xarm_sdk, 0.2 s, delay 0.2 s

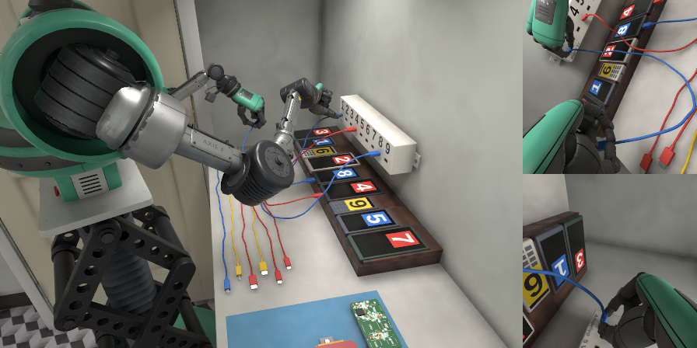R 649 44 1016, 80 -21 -57, 27 96 1, 2, tips 16 35 124, 15 60 126, 7 45 64, -10 43 56, -22 42 51. L 483 244 948, 18 17 -97, -69 73 0, 0, tips 17 -38 106, 22 -52 109, 7 -45 63, -10 -43 56, -22 -42 52. Base. Camera 8 -711 1418, 39 76 -52, 87 -49 -6
right.set_servo_cartesian([648.6, 43.5, 1016.5, 178.7, 55.4, 163.3])
right.set_gripper_position(21)
right.move_thumb(15.5, 35.1, 123.8)
right.move_index(15.4, 59.7, 125.7)
right.move_middle(6.9, 45.1, 63.6)
right.move_ring(-9.8, 43.0, 56.3)
right.move_little(-21.7, 41.9, 51.0)
left.set_servo_cartesian([482.8, 243.7, 948.3, 180.0, 14.4, -136.7])
left.set_gripper_position(0)
left.move_thumb(17.4, -38.4, 106.4)
left.move_index(22.1, -51.9, 108.6)
left.move_middle(6.7, -45.1, 63.5)
left.move_ring(-9.9, -42.9, 56.4)
left.move_little(-22.0, -41.6, 51.6)
base.move(0.0, 0.0, 0.0)

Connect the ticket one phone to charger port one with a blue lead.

right.set_servo_cartesian([655.6, 40.2, 1015.6, 178.8, 55.5, 163.6])
right.set_gripper_position(0)
right.move_thumb(17.4, 59.2, 113.8)
right.move_index(20.7, 34.9, 114.8)
right.move_middle(6.9, 45.1, 63.5)
right.move_ring(-9.9, 43.2, 56.1)
right.move_little(-21.4, 41.9, 50.9)
left.set_servo_cartesian([483.2, 243.5, 948.2, 179.9, 14.4, -136.7])
left.set_gripper_position(5)
left.move_thumb(18.6, -45.2, 103.1)
left.move_index(20.9, -44.7, 103.7)
left.move_middle(6.7, -45.1, 63.4)
left.move_ring(-10.0, -42.8, 56.8)
left.move_little(-21.8, -41.6, 52.2)
